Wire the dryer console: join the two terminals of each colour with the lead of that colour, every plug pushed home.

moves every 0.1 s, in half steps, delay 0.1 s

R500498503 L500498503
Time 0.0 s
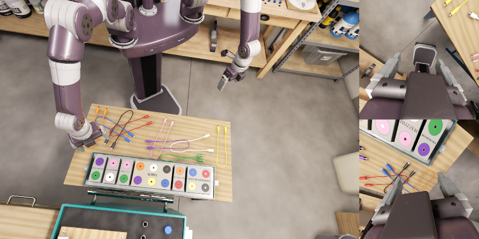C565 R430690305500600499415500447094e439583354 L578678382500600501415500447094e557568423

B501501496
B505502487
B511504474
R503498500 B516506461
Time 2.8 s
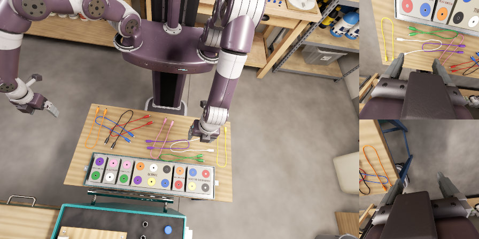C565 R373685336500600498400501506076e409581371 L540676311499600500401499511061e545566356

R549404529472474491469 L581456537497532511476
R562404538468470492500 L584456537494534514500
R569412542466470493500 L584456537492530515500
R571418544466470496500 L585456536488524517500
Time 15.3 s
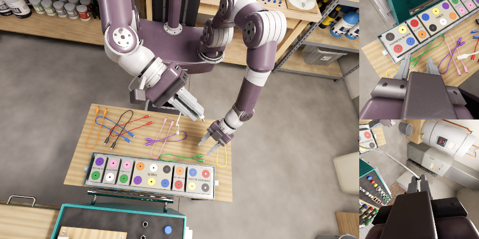C565 R522596298578543455559424528011e463550389 L545686302454578458433500574044e565579357

hold
hold
hold
hold
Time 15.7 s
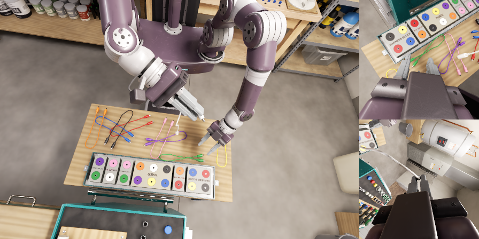C565 R522596298578543455559424528011e463550389 L545686302454578458433500574044e565579357

hold
hold
hold
hold
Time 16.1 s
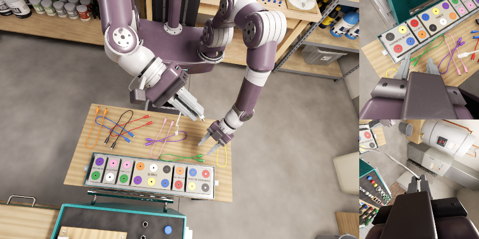C565 R522596298578543455559424528011e463550389 L545686302454578458433500574044e565579357

hold
hold
hold
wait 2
L484498523
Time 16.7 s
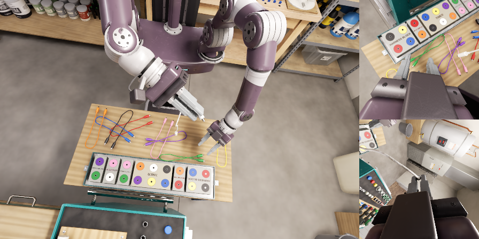C565 R522596298578543455559424528011e463550389 L545686302454578458433500574044e565579357

L466500545500502497500
L447502563503506494500e468484524
L435504571504508493500e458484525
Re500500500 L427506571505508490500e448490538
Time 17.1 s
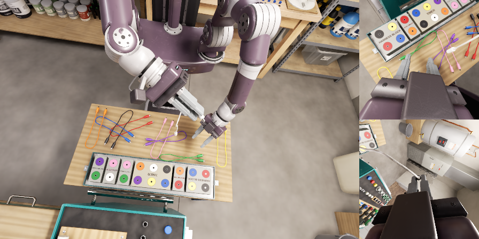C565 R522596298578543455559424528011e463550389 L537687312455580460435501576044e561576361

Re501500499 L424508562506506489500e444498549
L429508541504506493500e454504532
Re500502500 L440508521e466508513
L464504509501504501500e480506499
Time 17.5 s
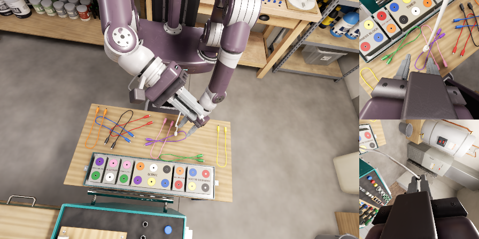C565 R522596299578543455559424528011e463550389 L522689323459584465439503579044e550575369

L489500502501502501500e494502497
hold
hold
hold
